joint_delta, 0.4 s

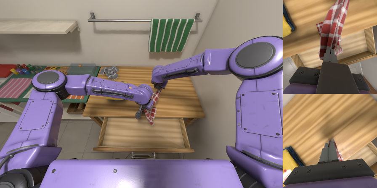R joints 125 9 34 95 -65 -53 -62, 582 -132 996, 36 -18 -92, -51 -86 -4, 5. L joints 96 19 74 111 -79 -83 87, 422 -26 983, 20 -9 -97, -52 -86 -3, 2. Torso joints 841. Base. Head 0 54. Camera 123 0 1546, 58 0 -81, 0 -100 0

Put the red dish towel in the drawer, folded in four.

R578504454628540508682501 L459548493556449535336500 T497 B500500500 E501500
